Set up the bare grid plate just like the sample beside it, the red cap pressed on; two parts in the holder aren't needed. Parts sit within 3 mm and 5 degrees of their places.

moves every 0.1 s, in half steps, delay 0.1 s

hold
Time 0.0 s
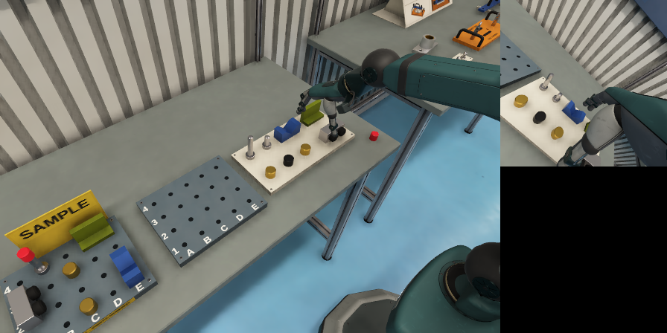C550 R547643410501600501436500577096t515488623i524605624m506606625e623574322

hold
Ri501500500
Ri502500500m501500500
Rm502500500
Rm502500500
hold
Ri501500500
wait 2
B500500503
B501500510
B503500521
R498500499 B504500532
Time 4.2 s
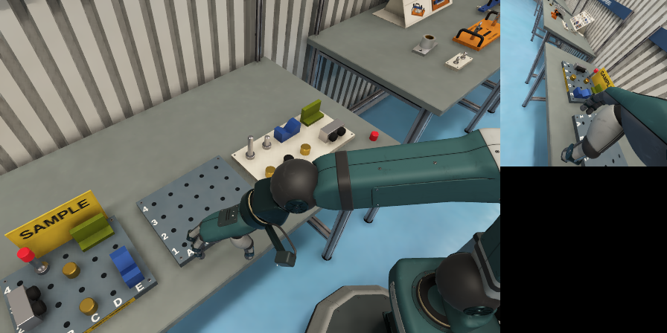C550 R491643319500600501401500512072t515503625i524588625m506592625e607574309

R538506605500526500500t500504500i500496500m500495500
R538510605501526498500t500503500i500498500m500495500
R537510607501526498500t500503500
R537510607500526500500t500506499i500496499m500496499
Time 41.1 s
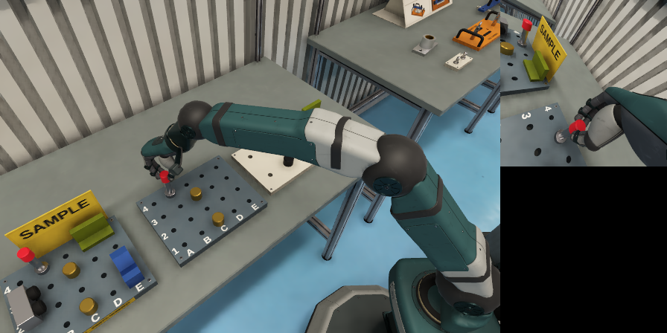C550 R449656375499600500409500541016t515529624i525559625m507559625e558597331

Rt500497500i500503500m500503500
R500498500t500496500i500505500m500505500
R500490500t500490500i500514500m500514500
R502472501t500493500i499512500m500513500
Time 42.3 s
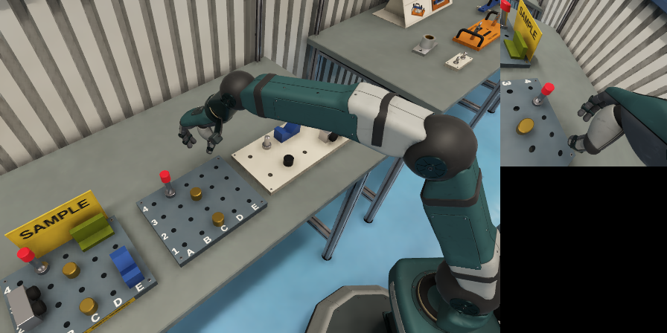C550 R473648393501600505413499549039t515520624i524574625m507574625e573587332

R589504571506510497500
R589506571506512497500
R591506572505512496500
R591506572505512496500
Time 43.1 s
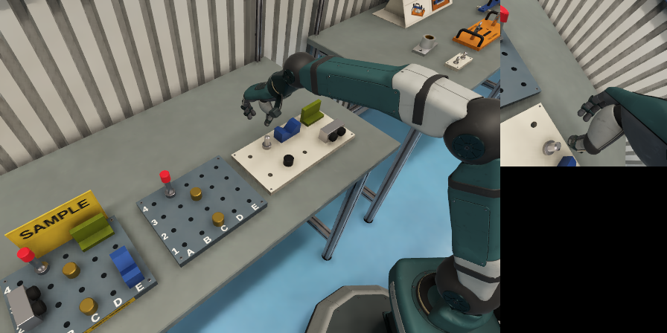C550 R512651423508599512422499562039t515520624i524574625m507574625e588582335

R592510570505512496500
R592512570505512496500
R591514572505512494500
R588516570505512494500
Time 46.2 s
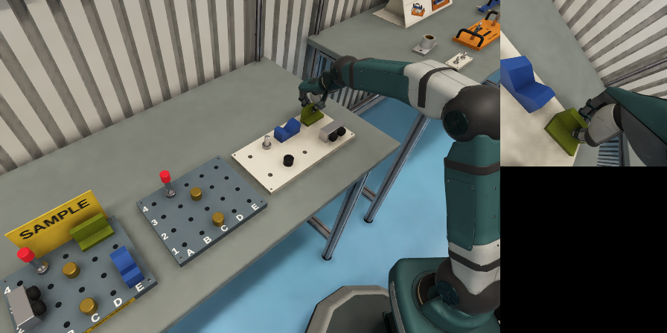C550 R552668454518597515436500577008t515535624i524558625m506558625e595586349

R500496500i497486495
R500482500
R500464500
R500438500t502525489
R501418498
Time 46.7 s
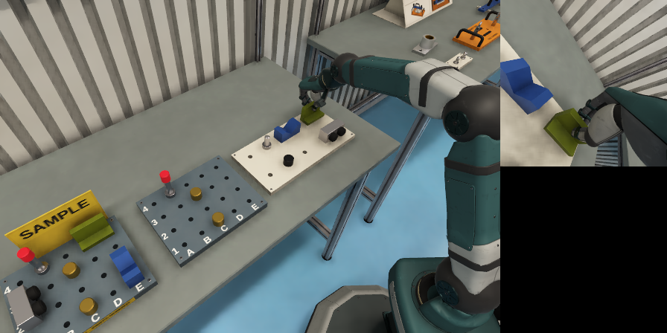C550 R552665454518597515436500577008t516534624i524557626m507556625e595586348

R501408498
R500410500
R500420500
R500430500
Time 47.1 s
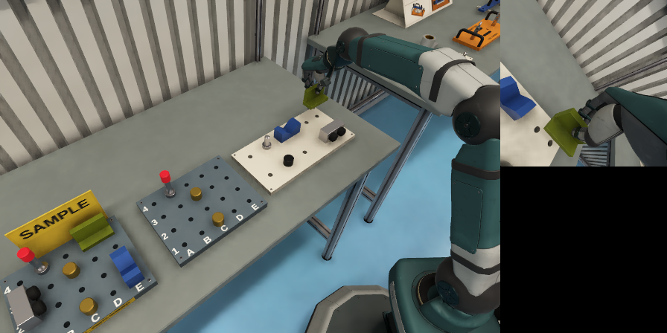C550 R552647454518597515436500577007t516534624i524557626m507557625e597584345

R501444498
R503458499
R502476501
hold
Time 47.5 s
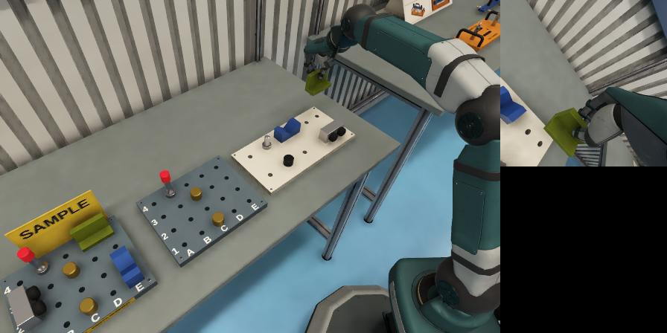C550 R552635454518597515436500577007t516534624i524557626m507557625e597583344

hold
hold
R501496498 B501500504
B504500512
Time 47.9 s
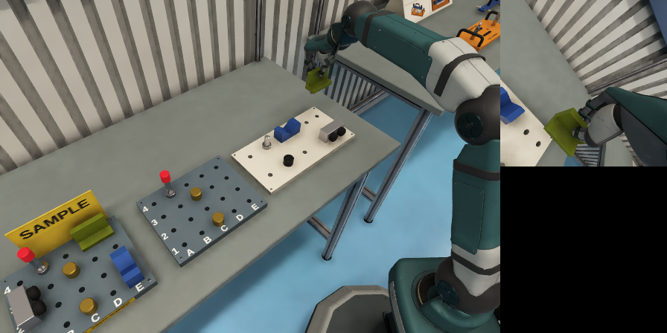C550 R552635454518597515436500577007t516534624i524557626m507557625e597583344

B507500522
R497496496 B510500531
R499496497 B512500539
B514501547
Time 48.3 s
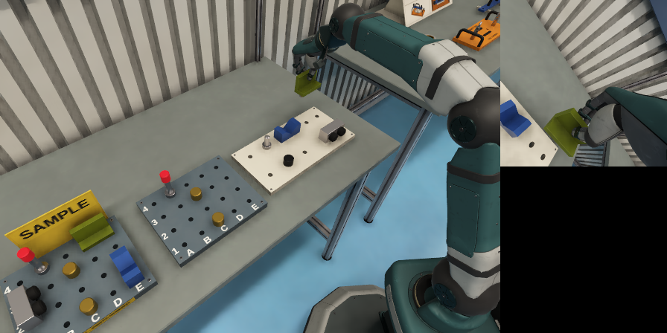C550 R541635449517597516432500573007t516534624i524557626m507557625e592583342

B516501554
R499496497 B519501560
B521501566
B522502571
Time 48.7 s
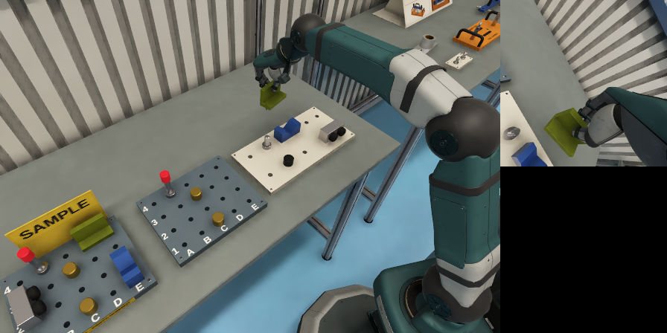C550 R513635433515597518421500562007t516534624i524557626m507557625e580583336

B523502575
R501494498 B524502577
B525502579
B526502581
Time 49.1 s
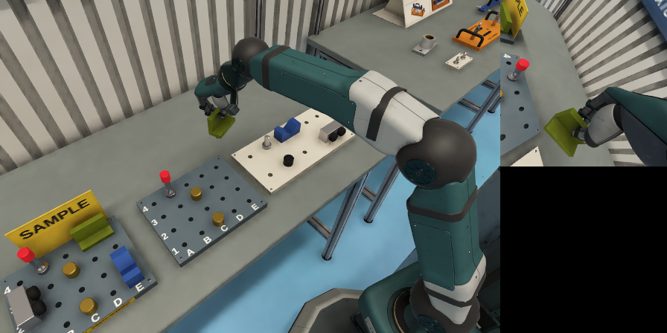C550 R477635403510597521409500542007t516534624i524557626m507557625e565583323

B526502582
R501496498 B525502581
B525502579
B524502575
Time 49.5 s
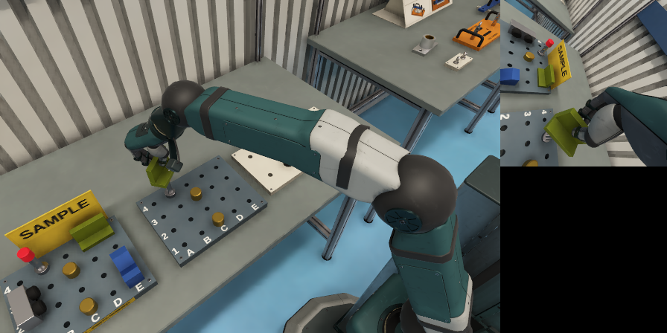C550 R447635361505597523402500518007t516534624i524557626m507557625e553583306

B523502572
B521502567
B519502562
B517501556
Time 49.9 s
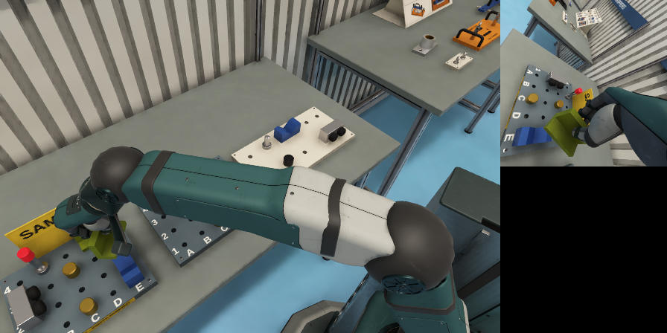C550 R430635319499597524400500496007t516534624i524557626m507557625e545583288

B516501549
R502496501 B513501542
B511501534
B508501526
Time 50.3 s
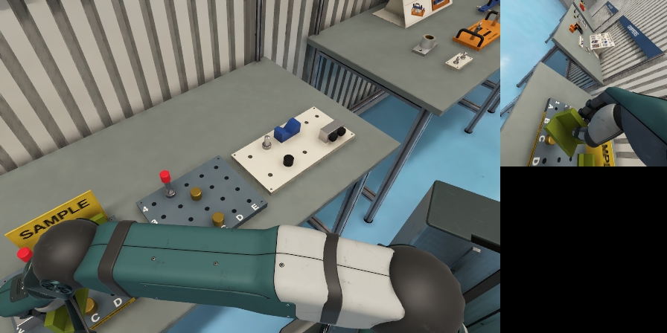C550 R424635288496597523402500481007t516535624i524557626m507557625e542583275

R502494501 B505501517
R501494503 B502501508
B502501500
B503501491
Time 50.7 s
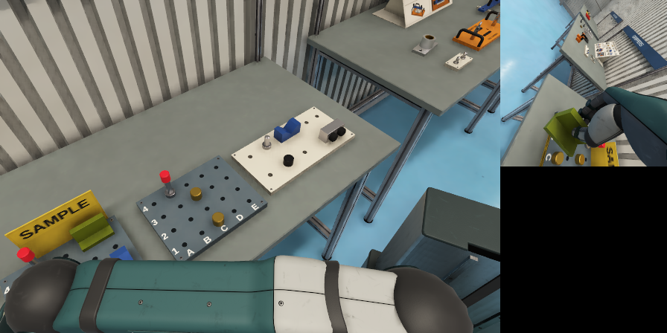C550 R423635277494597523403500476007t516535624i524557626m507557625e542583270

B506501481
B509500471
R502496501 B512500461
R501496503 B514500453
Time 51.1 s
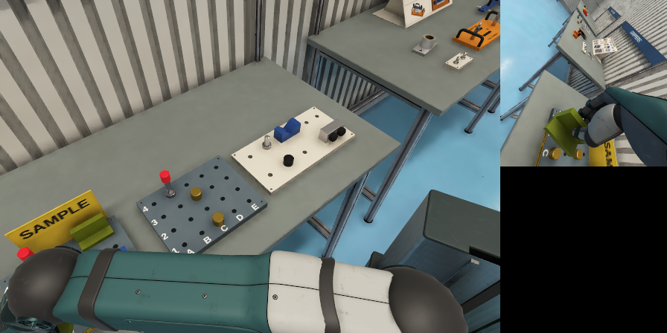C550 R422635283495597523402500480007t516535624i524557626m507557625e540583270

B517500446
B519499438
R500496500500500500500 B522499430
B523499425
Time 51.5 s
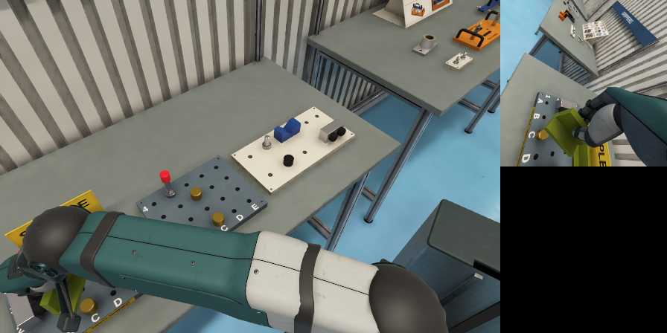C550 R421635301499597524400500495007t516535624i524557626m507557625e536583271

R502496501 B525499421
B526498417
B526498413
B527498412
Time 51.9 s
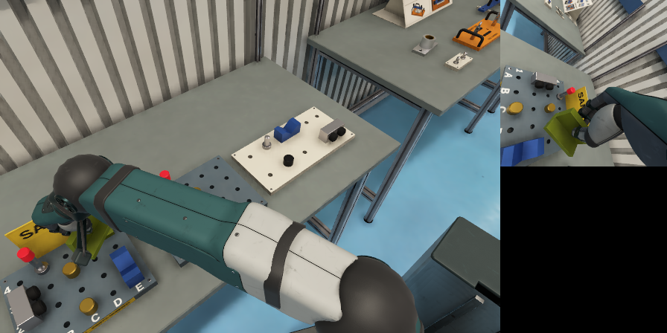C550 R424635328504597523402500517007t516535624i524557626m507557625e529583274

B527498413
B527497413
B526497415
B525498421
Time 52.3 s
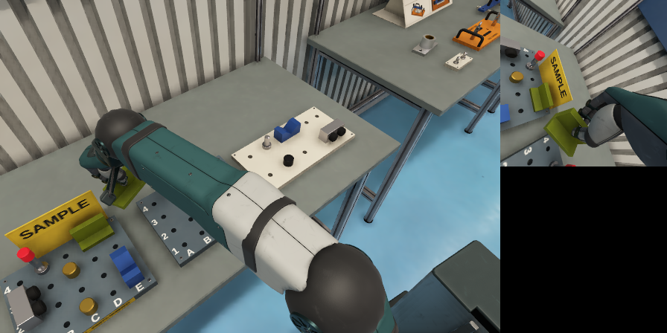C550 R435635357510597522409500541007t516535624i524557626m507557625e523583278

B524498426
B523498429
B521498435
B518498444
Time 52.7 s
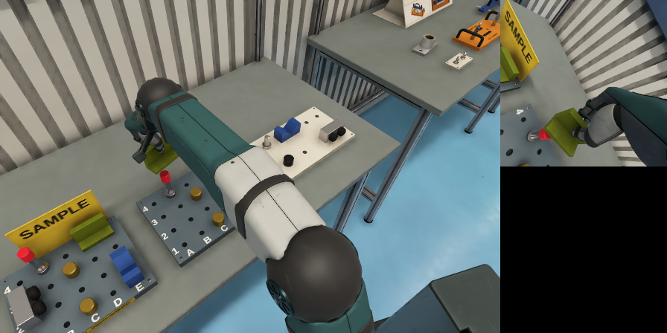C550 R450635380515597519420500561007t516535624i524557626m507557625e519583283

R501494498 B516498452
B513499461
R499496497 B510499469
B508499478
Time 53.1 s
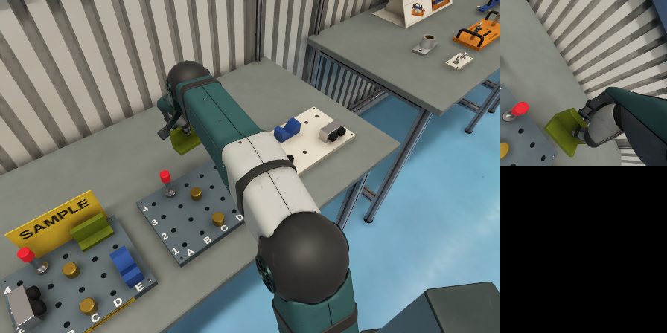C550 R463635394517597516431500572007t516535624i524557626m507557625e517583287

B505499487
R498496499
hold
hold
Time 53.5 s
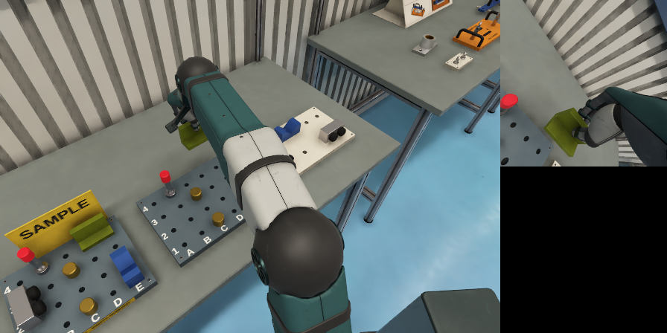C550 R467635397518597516434500575007t516535624i524557626m507557625e516583289

R505526498
R512558499
R516578499498502499500
R514582498
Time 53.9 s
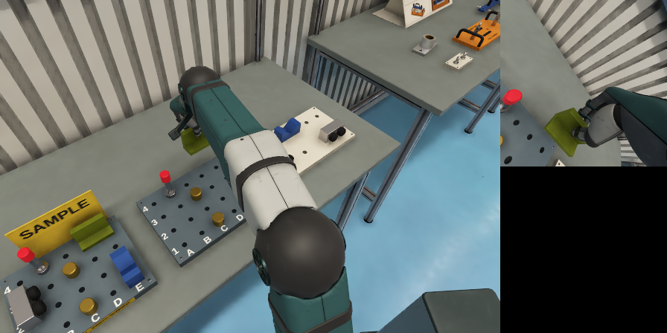C550 R468641397518597516434500575007t516535624i524557626m507557625e516583289

R512574499
R510558498498500499500
R507540499
R503524499500500500500
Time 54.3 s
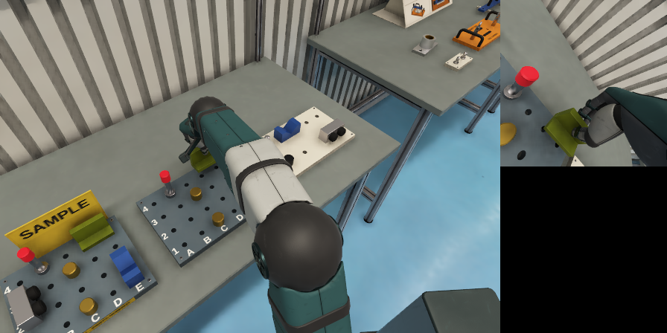C550 R471658397519597514435502576007t516535624i524557626m507557625e516584291

R501510498
R501498498
hold
hold
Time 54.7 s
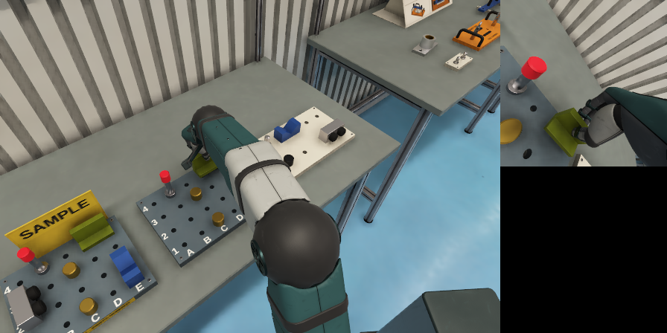C550 R471662397519597514435502576007t516535624i524557626m507557625e516585291

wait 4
R501494498
hold
hold
hold
R502498501502500501500
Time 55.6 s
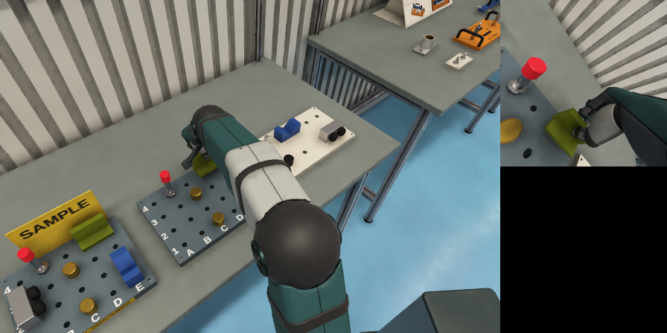C550 R471662397519597514435502576007t516535624i524557626m507557625e516585291

R502500501504502502500
R503502499
R501506498
R500508500
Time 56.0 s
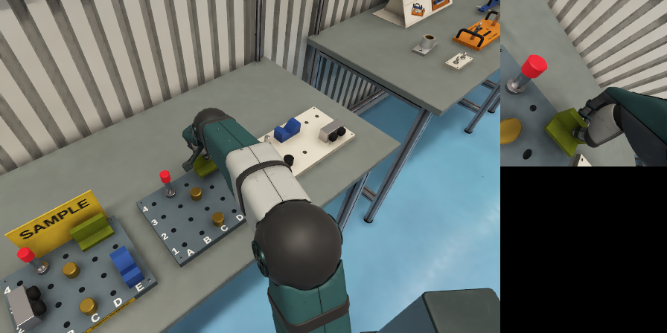C550 R472663397518597516435500576007t516535624i524557626m507557625e516584291

R500508500i497486494m499489494
R500506500
R501506498
R501506498
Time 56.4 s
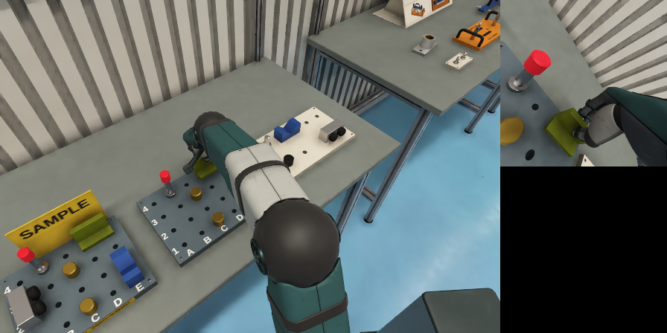C550 R472665397518597516435500576007t516534624i525556625m507557625e516585292

R501504498
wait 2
Rt501524491i496487495m499490495
R502500501t500512497i498494498m499495498
Rt500499500i501500500m500501500
R502498501t500498500i501502500m500502500
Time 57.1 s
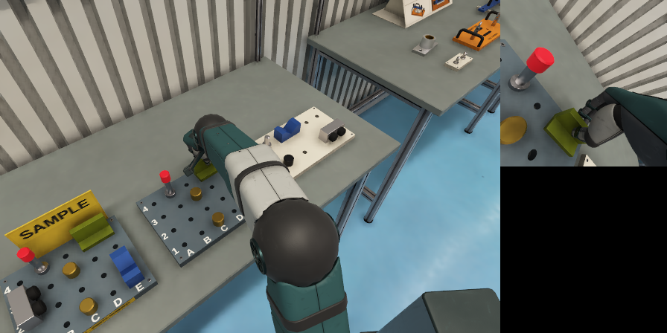C550 R472667397518597516435500576008t516534624i524557626m507557625e515585292

R502496501500500500500t500496500i500504500m500504500
R500496500t499489500i500513500m500513500
R501492498t499477499i500523499m500523499
R501474498t500469500i500531500m500530500
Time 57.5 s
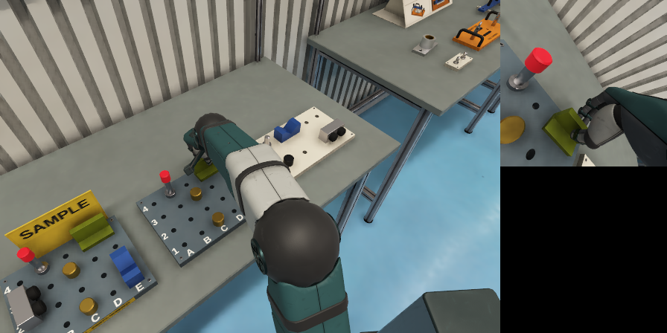C550 R472666397518597516435500576018t516529625i525562626m507562626e516585292

R504454500500502500500t500468499i499535499m499533500
R522448509500510504500t500480500m499525500
R546456519499518506500t500488498
R562472523499526511500t500496499
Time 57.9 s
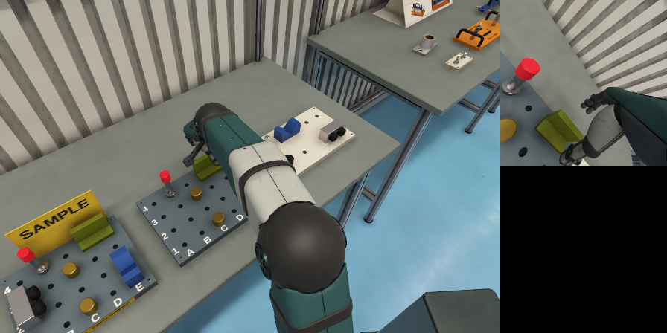C550 R474658398517597515438499578092t515494624i525602626m507599626e517584290

R567486523497532514500
R569494524498534517500
R568498526498534517500t500499500
R570498525498534517500
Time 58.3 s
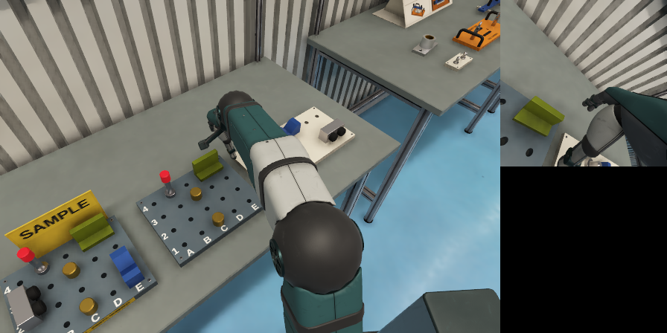C550 R487654403510599511457495590096t515490623i524604625m506604625e521583290

R572498526501534516500
R573500524501532516500
R571502523501532516500
R571502523502534519500
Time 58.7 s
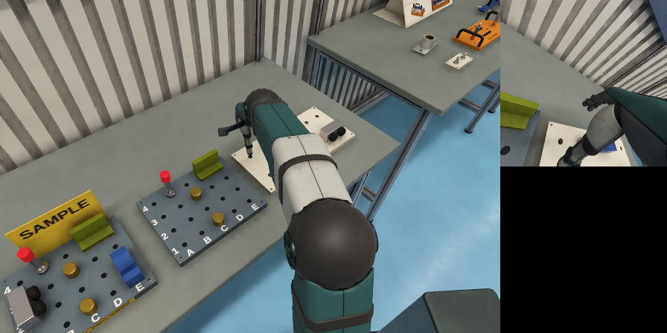C550 R501653408499600509482491598096t515489623i524604625m506605625e525583291

R573502524502534519500
R573502524502532517500
R573502524502532517500
R574504522504532518500
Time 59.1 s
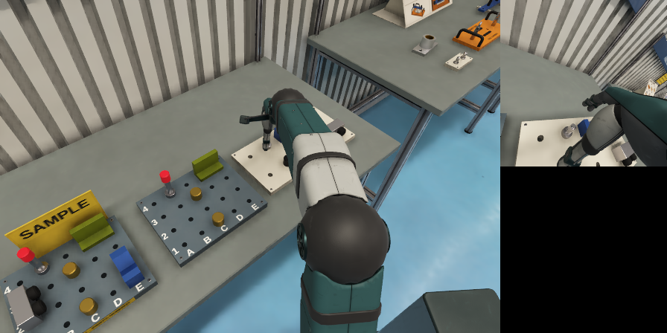C550 R516654413488599511509490599096t515489623i524604625m506605625e529584293

R574506522504532518500
R574506522503532520500
R575506525503532520500
R576506523506532519500
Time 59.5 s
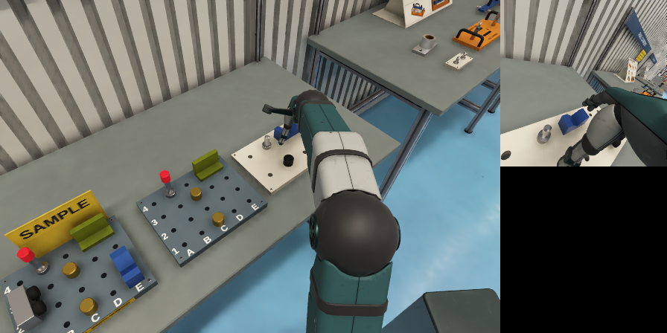C550 R531655418477596518534491593096t515489623i524604625m506605625e533585296

R577508522506532519500
R577510522506532519500
R576512523508532520500
R574512522508530520500
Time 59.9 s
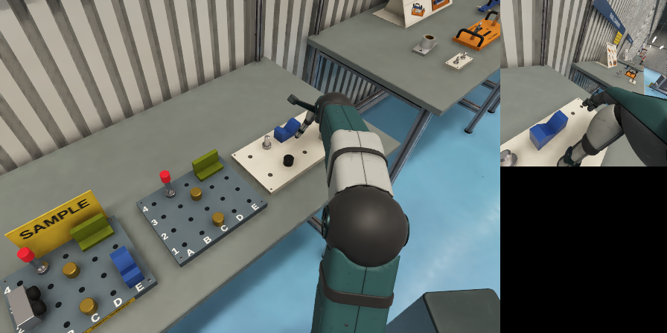C550 R546656424469591528557494582096t515489623i524604625m506605625e538588300

R572512522507528517500
R569514520506524514500
R561520518504518509500
R543520513503512504500
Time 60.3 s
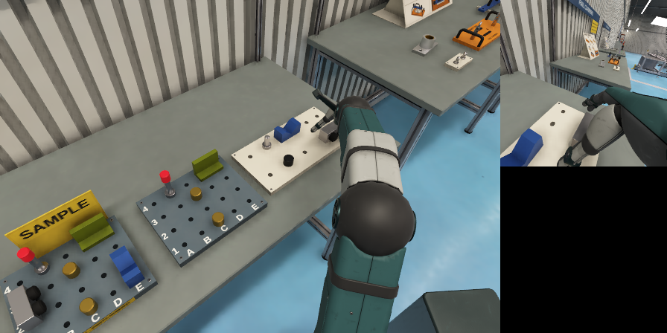C550 R561659429464585540574499568096t515489623i524604625m506605625e543592304

R528520508
R514514503
hold
hold
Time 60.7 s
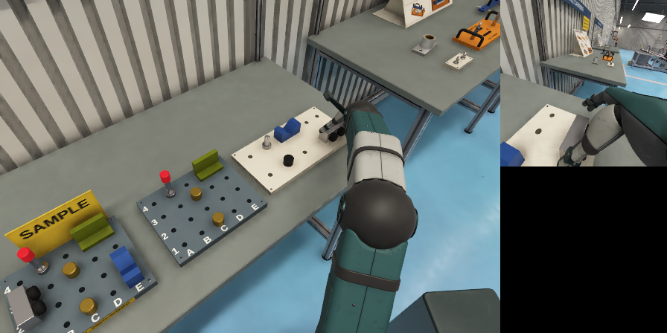C550 R568663432465583542577500564096t515489623i524604625m506605625e545595307

hold
R501518498t500508501i499495501m500495500
R498534499
R498536499i500495500m500495500
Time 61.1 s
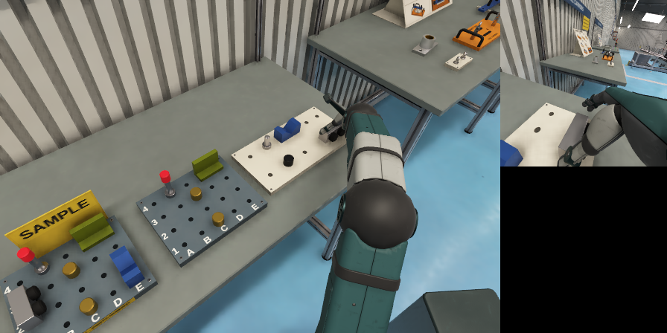C550 R568666431465584542577500564094t515493624i524601626m506602625e546595307

R500526500t500504500i500496500m500495500
R500514500t500504500i500497500m500495500
Rt500504500i500496500m500495500
Rt500504500i500496500m500495500
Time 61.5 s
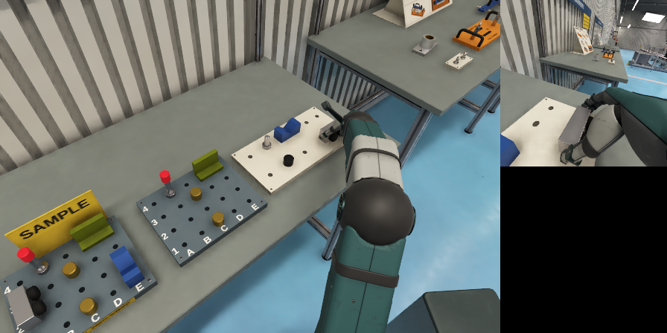C550 R568671431465583542577500564082t515500625i524596626m506596625e546596309

Rt500505500i500496500m500495500
Rt500501500i500501500m501500500
Rt500509501i500497501m500496500
Rt500520500i500491501m500491500
Rt501528499i499486501m500486499
Rt501527498
Rt501527498i499487500m500486499
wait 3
